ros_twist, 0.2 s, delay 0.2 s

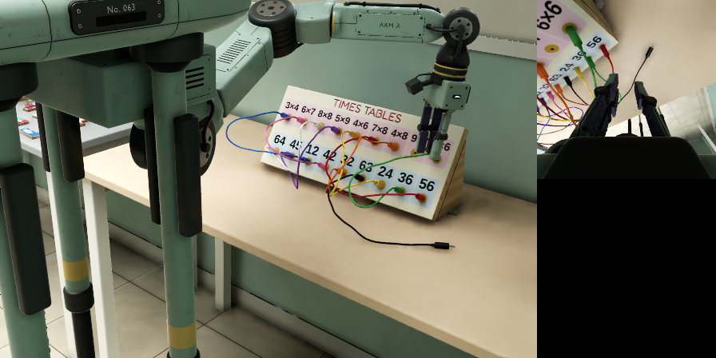R 708 -243 200, -7 6 -100, -57 -82 -1, 26. Base. Camera -420 -721 636, 71 57 -40, 64 -77 3

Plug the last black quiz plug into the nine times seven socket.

twist: {linear: {x: -0.039, y: -0.062, z: -0.212}, angular: {x: -0.37, y: -0.28, z: -0.71}}
gripper: {position: 0.026}
cmd_vel: {linear: {x: 0.000, y: 0.000}, angular: {z: 0.00}}
